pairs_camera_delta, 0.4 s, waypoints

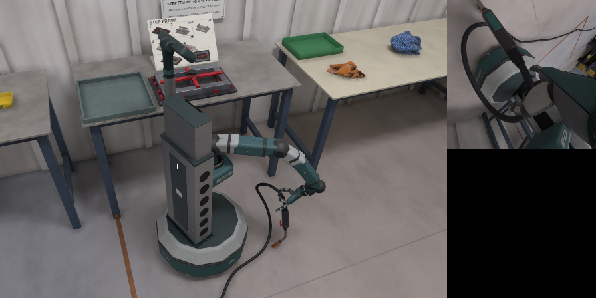R 329 259 2091, -73 -25 63, -45 87 -18, 53, tips 20 26 125, 27 144 97, 5 44 112. Base. Camera 2044, 5 -73 -68

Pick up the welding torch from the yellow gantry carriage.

position x=-28 y=-5 z=+2 rotation rx=-1.2 ry=-2.5 rz=+3.1 grip=-1 thumb thumb_x=+0 thumb_y=+0 thumb_z=+0 index index_x=+0 index_y=+1 index_z=-1 middle middle_x=+0 middle_y=-4 middle_z=-2 | base forward=+0 left=+0 turn_left=+0.0
